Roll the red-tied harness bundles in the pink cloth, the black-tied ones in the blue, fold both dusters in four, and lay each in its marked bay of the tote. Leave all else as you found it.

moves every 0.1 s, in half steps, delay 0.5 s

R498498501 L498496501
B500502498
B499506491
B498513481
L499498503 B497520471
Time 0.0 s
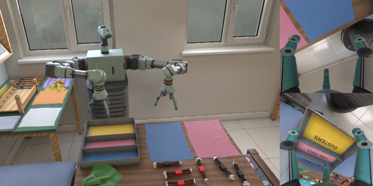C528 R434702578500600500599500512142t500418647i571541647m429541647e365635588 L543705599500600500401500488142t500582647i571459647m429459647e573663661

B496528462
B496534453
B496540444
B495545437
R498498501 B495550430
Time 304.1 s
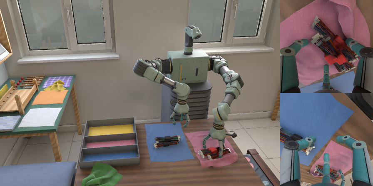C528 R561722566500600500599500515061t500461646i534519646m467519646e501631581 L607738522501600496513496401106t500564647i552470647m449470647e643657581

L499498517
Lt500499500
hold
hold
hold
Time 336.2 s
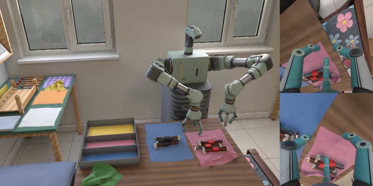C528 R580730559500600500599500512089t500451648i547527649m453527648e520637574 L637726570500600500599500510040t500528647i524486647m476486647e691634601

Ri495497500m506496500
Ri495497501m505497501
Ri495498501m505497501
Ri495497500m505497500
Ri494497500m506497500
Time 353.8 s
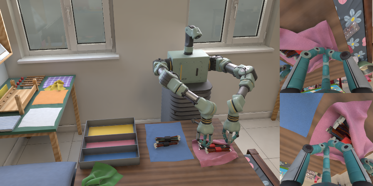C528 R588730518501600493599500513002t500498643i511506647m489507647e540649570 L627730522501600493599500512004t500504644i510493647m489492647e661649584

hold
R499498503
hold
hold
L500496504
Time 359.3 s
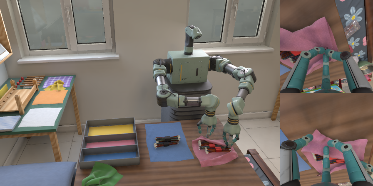C528 R601732547502600499575498434032t500452647i511506647m490506647e534677571 L627731521501600492599500512004t500504644i510493647m489492647e661650584

R507524496 L495498508
R503522498 L494498509
R500520500 L494496509
R498518501 L494496509
R498516501t500500499 L495496508
hold
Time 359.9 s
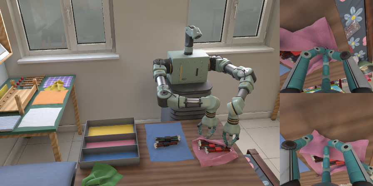C528 R602736546502600499575498434032t500452647i511506647m490506647e535679571 L627731522501600492599500512004t500504644i510493647m489492647e661650584

R500508500
hold
hold
hold
L499498503
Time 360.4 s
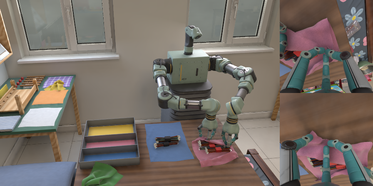C528 R602739545502600499575498434030t500452647i511506647m492505646e536681571 L626731523501600492599500512004t500504644i510493647m489492647e661650584

hold
R498502501500500500500
Rt500515501
Rt500508504
Rt500510503
Rt500512502
Rt500516500
Rt500516499
Rt500517498
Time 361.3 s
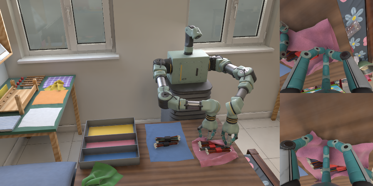C528 R602739546501600499575499434026t500458648i510506647m491505646e536681571 L626731523501600492599500512004t500504644i510493647m489492647e661650584

Rt500517497
Rt500516496
Rt500516495
Rt500512496
hold
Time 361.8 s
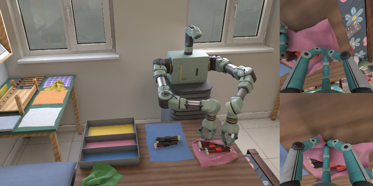C528 R602739545501600500575499434016t500474649i510506647m491505646e536681571 L626731523501600492599500512004t500504644i510493647m489492647e661650584

hold
hold
hold
hold
hold
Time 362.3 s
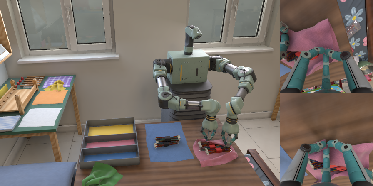C528 R602739545501600499575498434004t500492645i510506646m491506646e536681571 L626731523501600492599500512004t500504644i510493647m489492647e661650584

hold
hold
hold
hold
hold
Ri491494495m508494495
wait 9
R498494501
R498488501
R498478501501500502500
R497468499
R496462500
R494462499501498502500
R492462495501492502500 L499494503
R489464490501486502500
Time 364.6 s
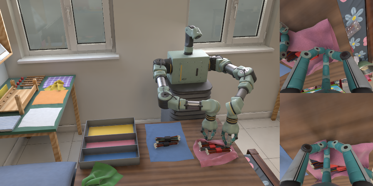C528 R602738545501600499575498434002t500493645i508506646m492507646e536681571 L626731523501600492599500512004t500504644i510493647m489492647e661650584

R483468485501478502500 L499492503
R479468478500474500500 L499492503
R474472471500470500500 L499492503
R474478467500468500500 L499492503
R476484463500468500500 L498494501
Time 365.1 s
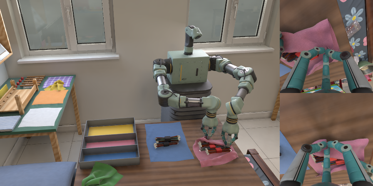C528 R601731544500600500578500438002t500493645i508506646m492507646e536676570 L626731523501600492599500512004t500504644i510493647m489492647e661649584

R478490462497468499500 L500494500
R480492461497468499500 L500496500
R481496460496468500500
R483496459496468500500 L501498502
R486498459496468500500 L502498499
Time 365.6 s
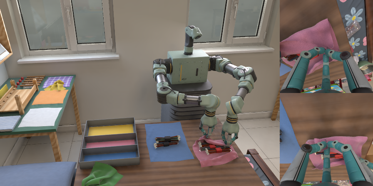C528 R597727538500600500589500455002t500493645i508506646m492507646e534670570 L626730523501600492599500512004t500504644i510493647m489492647e661649584

R487496458496470500500
R490498459496468500500 L502498499
R491502460496468500500 L502498499
R494506461494468502500 L502500499
R495512463494468502500 L502500499
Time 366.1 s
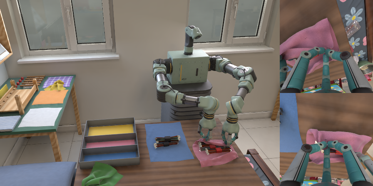C528 R594727530500600498596499473002t500493645i508506646m492507646e534668569 L626730522501600492599500512004t500504644i510493647m489492647e661649584

R498516463494470502500 L501500497
R499516469496474500500 L501500497
R499514477496480500500 L502500499
R500508486
R500502493497492499500
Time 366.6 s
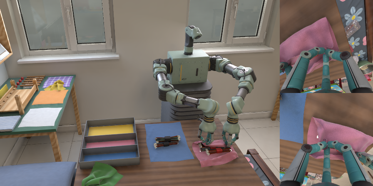C528 R592728522500600495600499494002t500493645i508506646m492507646e537667569 L626730521501600492599500512004t500504644i510493647m489492647e661649584

L499498503
hold
hold
hold
hold
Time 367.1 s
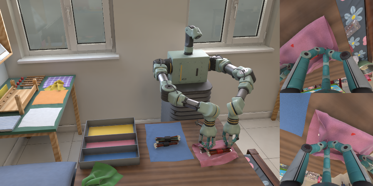C528 R592731517501600493600500507002t500493645i508506646m492507646e540668570 L626731521501600492599500512004t500504644i510493647m489492647e660650584

hold
R498496504
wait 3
R500498500 L500498500
R500500496498498501500 L501500497
R501502490496496500500 L502502492
R500504486496494500500 L501504487497500499500
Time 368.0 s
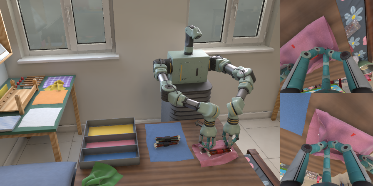C528 R592731517501600493600499508002t500493645i508506646m492507646e540668570 L626731520501600492599500512004t500504644i510493647m489492647e660650584

R501506480493492500500 L502504485
R500506478 L501506483494500499500
R500508478493496500500 L504506483
R501508480 L504508483494500499500
R502506485494498499500 L503508486
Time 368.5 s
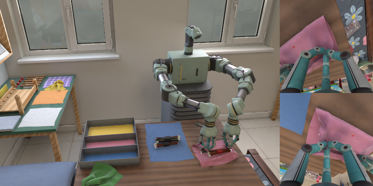C528 R592731515501600491600500510002t500493645i508506646m492507646e541668570 L626732519501600492599500512004t500504644i510493647m489492647e659651583

R501504487 L501508490
R500504493
hold
hold
Ri493493496
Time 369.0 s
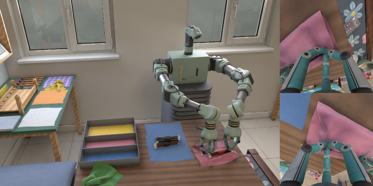C528 R593733510502599488599500512002t500493645i507506646m492507646e545669570 L627733515502599489599500512004t500504644i510493647m489492647e657654583

Ri494494497
hold
hold
hold
hold
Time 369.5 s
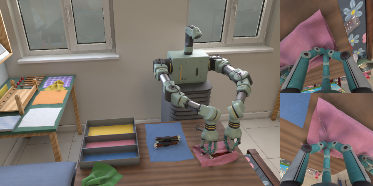C528 R593733509502599487599500513001t500492646i506506645m492506646e546670570 L627734514502599489599500512004t500504644i509493646m489492647e656655582

Rt500492498i507502501m495502501
hold
Rt500491499i507502502
Rt500486502
Rt500484502
Rt500484502
Rt500489501
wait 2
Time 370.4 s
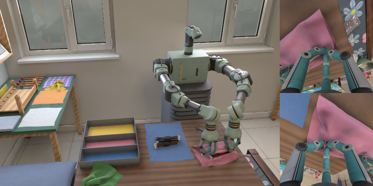C528 R593733509502599487599500513015t500478645i509507644m488508646e546670570 L627734514502599489599500512004t500504644i509493646m489492647e656655582

hold
Lt500511502i504499500m498500499
Lt500509499
Lt500510500i504499501
Lt500512500
Lt500515502
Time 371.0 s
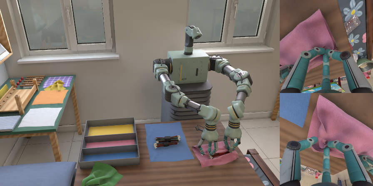C528 R593733509502599487599500513025t500464647i509507645m487508647e546670570 L627734514502599488599500512004t500504644i509493646m489493647e656655582

Lt500516502
Lt500515502
hold
hold
hold
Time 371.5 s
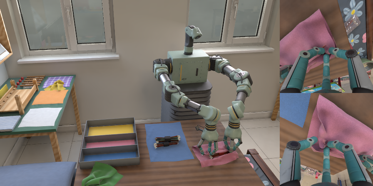C528 R593733509502599487599500513025t500464647i509507645m487508647e546670570 L627734514502599488599500512018t500524645i510493645m487492646e656655582

hold
R499496506 L500494504
R498490504 L500488504
R496480505 L502478503
R495470503 L502468503
R493462504 L505460504
R491458504498494501500 L506458506497504499500
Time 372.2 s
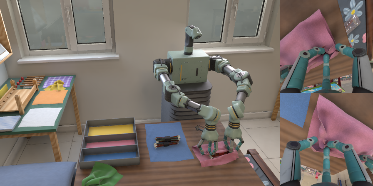C528 R593733509502599487599500513025t500464647i509507645m487508647e546669570 L627734514502599489599500512027t500536647i511493646m487492646e656655582

R484458505495482503500 L512458507496518498500
R477460505493468504500 L519458507492532495500
R467460504490458506500 L527460509490542492500
R462462503490454506500 L533460510489546490500
R460466504492460505500 L534466512492542491500
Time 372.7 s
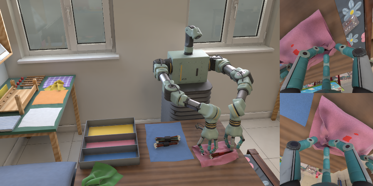C528 R592728509502599487599500514028t500464647i513508647m487508647e544666570 L628728514502599488599500511028t500536647i513492647m487492646e657651583

R464472504493468504500 L528472510494534494500
R476480503497478502500 L520482509
hold
L502494503499504498500
hold
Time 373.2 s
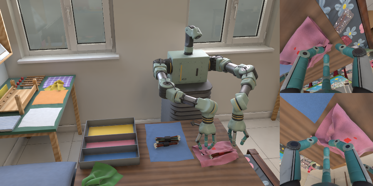C528 R586721509502598481592505539028t500464647i513508647m487508647e535662569 L633721515503598482599495485028t500536647i513492647m487492646e665644586

hold
hold
Rt500479500i497498500m503498500
Rt500478500
R499498503t500480500
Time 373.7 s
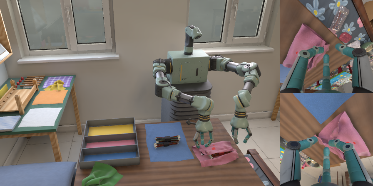C528 R584720509503598481589506545028t500464647i513508647m487508647e531660569 L635720516503598480597493478028t500536647i513492647m487492646e668643587

Rm501499500
hold
hold
hold
hold
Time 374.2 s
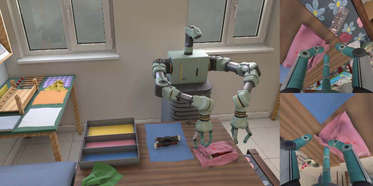C528 R584719509503598481589506545038t500443647i510506647m490506647e531660569 L635720516503598480597493478028t500536647i513492647m487492646e667643587

hold
Lt500521500i497502500m503502500
Lt500522500
Lt500520500
hold
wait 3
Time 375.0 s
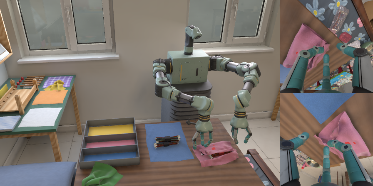C528 R584720509503598481589506545039t500441647i510506647m490506647e531660569 L635720516503598480597493478036t500551647i512493647m488493647e667643587

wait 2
R499498513502504496500 L496498512502496506500
R501498523507508488500 L488498522504492514500
R503498538513514480500 L478498536508488523500
R505498549518518472500 L470498545511482531500
R507498555522520467500 L464498551514480536500
R510498556522522464500 L463498550514478541500e544520512
R513500553524522463500 L464500547514478541500e544526512
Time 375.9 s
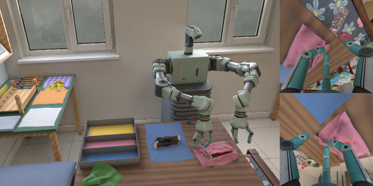C528 R584720511505598482590503543039t500441647i510506647m490506647e530661569 L634720517499598482598497480039t500559647i510494647m490494646e669643587

R515504550524522463500 L464504544514478541500
R519518547527522464500 L464516540517478541500
R519532545528520466500 L463532535519480540500
R518546536524518470500 L472546527515482535500
R512550523518514476500 L481550519513486527500
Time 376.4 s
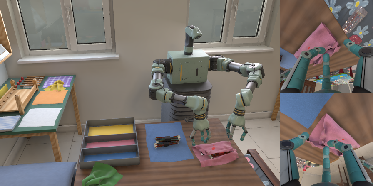C528 R587720521525597494593478529039t500441647i510506647m490506647e519666570 L626720526478597488597522494039t500559647i510494647m490494646e677645590

R509546513512508485500e501560513 L489546512
R504538507506504491500e507542507 L494538506504496509500
R502528503 L498528504
R499522503 L499522503
L499512503
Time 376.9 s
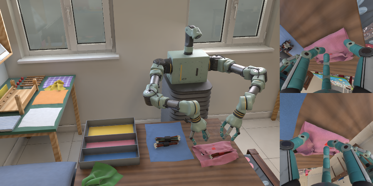C528 R590726527543590504589457514039t500441647i510506647m490506647e513678573 L620726532458590493590543509039t500559647i510494647m490494646e684655592

R499506503 L499506503
R499502503 L499502503
R499500503
hold
hold
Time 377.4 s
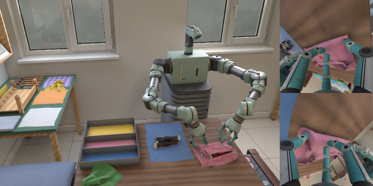C528 R591732528546588506588453511039t500441647i510506647m490506647e513684574 L620732532454589494588546511039t500559647i510494647m490494646e685660592

L499500503
R500500504 L499500506
R501500509 L498500508
R500500512 L499500513
R498500515 L500500514
R499498517 L499500517
R497498518 L499500520
R499498520 L500500522
R499498520 L499500524
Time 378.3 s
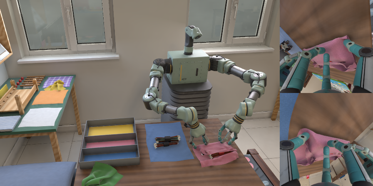C528 R591733529546589506588454511038t500442647i510506647m490506647e513684575 L620733532455589494588546511039t500559647i510494647m490494646e685660592

R499498524 L499498524
R500500526 L498498527
R499500529 L499498529
R499498529 L498498530
R498498530 L499500532
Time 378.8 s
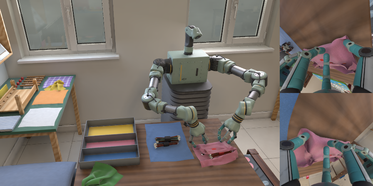C528 R591733532546589505588454511038t500442647i510506647m490506647e511685575 L620733536455589494588546511038t500558647i510494647m490494646e687660593

R497498533 L499500532
R498498534 L498500534
R499498536 L498498537
R499500536 L498498537
R498500534 L500500533
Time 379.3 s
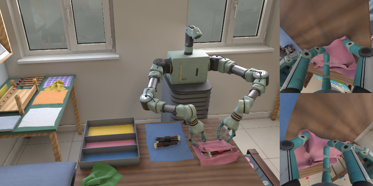C528 R591733536546589505588454511038t500442647i510506647m490506647e508686577 L619733540454589494588546511038t500558647i510494647m490494646e690659595

R499500529 L498500527
L499500517
R499498510
hold
hold
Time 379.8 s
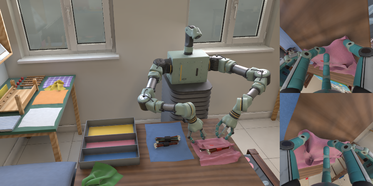C528 R590733542546589505588454511038t500442647i510506647m490506647e505688578 L619733546454589494588546511038t500558647i510494647m490494646e694658598

hold
R499498503 L500498504
R499500506 L500498507
R500500507 L499498510
R500498512 L499500513
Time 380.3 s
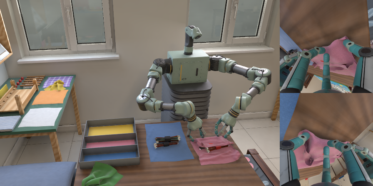C528 R590733545546589506588454511038t500442647i510506647m490506647e504688579 L619733549455589494588546511038t500558647i510494647m490494646e695658598

R500498514 L500500514
R500498519 L499500517
R500498522 L500498522
R499498524 L499498524
R498500527 L498498527
R498500530 L498500530
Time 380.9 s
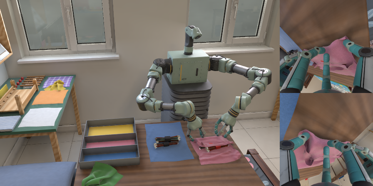C528 R590733546546589506588454511038t500442647i510506647m490506647e503688579 L619733550454589494588546511038t500558647i510494647m490494646e695657599

R499500532 L497500533
R498498534 L498500534
R498498537 L497500535
R498498537 L498498537
R498498537 L496498538
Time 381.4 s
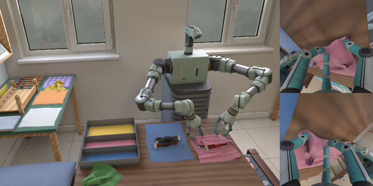C528 R590733551546589505588454511038t500442647i510506647m490506647e501689580 L619733555454589494588546511038t500558647i510494647m490494646e697657600

R498498537 L497498540
R498500537 L496500538e506496506
R498500537 L498500537
R498500537 L497500535
R497498535 L497498535
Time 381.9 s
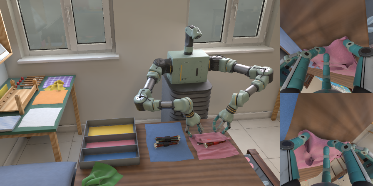C528 R590732557546589505588454511038t500442647i510506647m490506647e499691581 L618733561454589494588546511038t500558647i510494647m490494646e700656602

R497498533 L497500533
R498498530 L498500530
R498498527 L497500528
R497500525 L497500525
R498500523 L496500524
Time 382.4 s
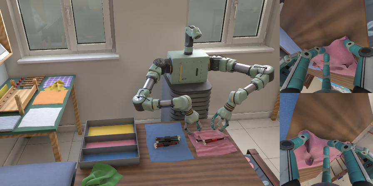C528 R589733564546589505588454511038t500442647i510506647m490506647e497692583 L618733568454589494588546511038t500558647i510494647m490494646e701655604

R499500520 L497500521
R499498517 L497500518
R498498515 L498500515
R498500511 L499500513
R498500508 L499498510
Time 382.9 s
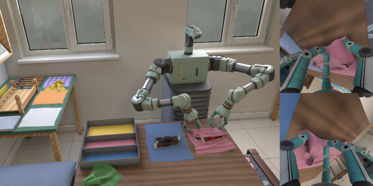C528 R589733568546589505588454511038t500442647i510506647m490506647e495693584 L618733572454589494588546511038t500558647i510494647m490494646e703654605

hold
R499498506
L499500503
hold
hold
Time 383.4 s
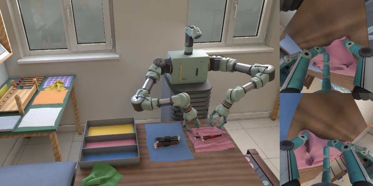C528 R588733571546589505588454511038t500442647i510506647m490506647e495693584 L617733575455589494588546511038t500558647i510494647m490494646e704654606

hold
R501490502 L499490503
R501480502 L499480503
R501466502 L498468501
R501458502 L498458501
R498456501 L498456501
R499460498 L498458501
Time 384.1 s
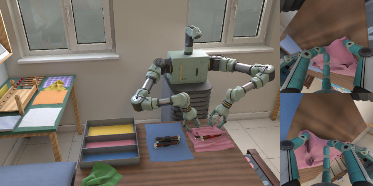C528 R588732571546589506588454511038t500442647i510506647m490506647e494693584 L617733575454589494588546511038t500558647i510494647m490494646e704654606

R499466487498500508500 L501466487502500492500e485468491
R497476469498500515500 L507474470502500485500e467462478
R496480434496500524500 L517482434504500476500
R492486403497500528500 L526486403503500472500
R492488379496500531500 L530488381504500469500
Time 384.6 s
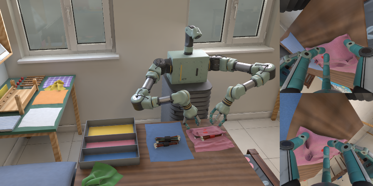C528 R589727571546589506588454511039t500441647i510506647m490506647e495690583 L617727575454589494588546511039t500559647i510494647m490494646e704651607

R493490371496500531500 L532490372504500469500
R496494375496500534500 L529496375503500467500
R499500380496500534500 L526500381502500466500
R500508386495500537500 L523508388502500463500
R502514392494500535500 L522512393503500465500
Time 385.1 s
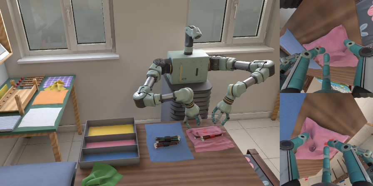C528 R587723558533594504593466512039t500441647i510506647m490506647e502680577 L621723562467594496594533512039t500559647i510494647m490494646e696644601

R503514408493500530500 L518514410502500470500
R503512427495500525500 L512512430501500476500
R502506456 L508508457
R500500478
hold
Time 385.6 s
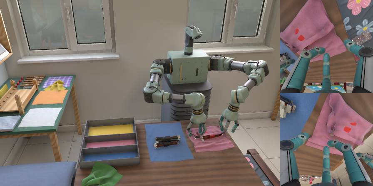C528 R587724534511599503599488513039t500441647i510506647m490506647e520668570 L627724539489599499599511512039t500559647i510494647m490494646e677642590

hold
hold
hold
hold
hold
